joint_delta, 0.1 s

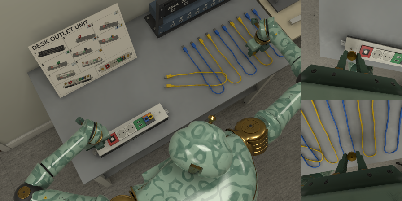R joints 68 84 -71 80 -119 93 -33, 414 -602 95, 1 -1 -100, 2 -100 1, 26. L joints 93 55 -98 128 -131 98 44, 389 217 105, 1 0 -100, 1 -100 0, 26. Torso joints 288. Base. Camera 34 164 1430, 29 -16 -94, -50 -86 -1

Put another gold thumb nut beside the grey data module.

R494512503593486500518487 L500500500500500500500488 B500500500
